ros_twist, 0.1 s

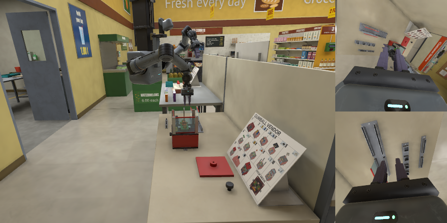R 403 -73 206, 0 0 -100, -90 -43 0, 26. L 405 192 566, 37 -43 -82, 54 -63 57, 20. Base. Camera 895 -1457 631, -41 85 -32, 90 43 -3

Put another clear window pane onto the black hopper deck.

right_twist: {linear: {x: -0.008, y: 0.227, z: -0.069}, angular: {x: 0.00, y: 0.00, z: 0.00}}
right_gripper: {position: 0.026}
left_twist: {linear: {x: 0.000, y: 0.000, z: 0.000}, angular: {x: 0.00, y: 0.00, z: 0.00}}
left_gripper: {position: 0.020}
cmd_vel: {linear: {x: 0.000, y: 0.000}, angular: {z: 0.00}}
